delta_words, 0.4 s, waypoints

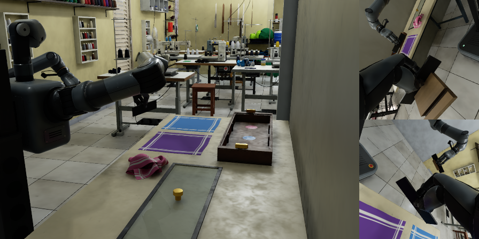R -174 345 1539, 11 96 27, -93 0 36, 0, tips 17 37 124, 24 54 125, 6 53 125, -13 48 121. L -548 354 1765, 18 96 22, -76 0 65, 3, tips 17 -40 123, 25 -64 125, 6 -55 124, -13 -54 121. Base. Camera 501, 0 26 97, 100 1 0

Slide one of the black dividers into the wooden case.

R right 0t503533484i498475486m500497499r501492496 L up 1 near 1 tipaway 0 close 3t506471485i498524490m500512493r500506497 B627500499
